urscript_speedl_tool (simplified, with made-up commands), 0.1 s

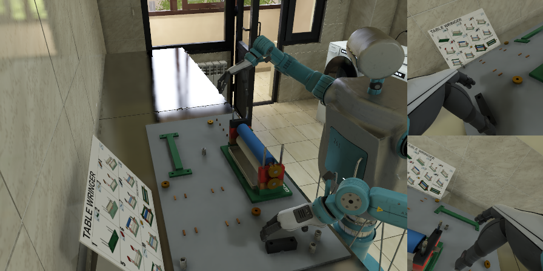R 115 469 1171, -11 96 -26, -99 -13 -4, 95, tips 15 -8 124, 21 102 125, 4 102 125. L 204 631 567, -5 94 33, 99 0 16, 96, tips 15 11 123, 22 -104 125, 4 -105 125. Base. Camera 713, -1 50 87, 100 2 0

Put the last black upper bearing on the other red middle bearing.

right: speedl(in_tool([-0.021, 0.007, -0.031, 0.01, -0.04, 0.01]), a=5)
right: rq_move(3)
right: set_thumb([0.000, 0.000, 0.000])
right: set_index([0.000, 0.000, 0.000])
right: set_middle([0.000, 0.000, 0.000])
left: speedl(in_tool([-0.009, -0.002, 0.034, 0.00, 0.00, 0.00]), a=5)
left: rq_move(0)
left: set_thumb([0.000, 0.000, 0.000])
left: set_index([0.000, 0.000, 0.000])
left: set_middle([0.000, 0.000, 0.000])
set_base([0.000, 0.000, 0.00])
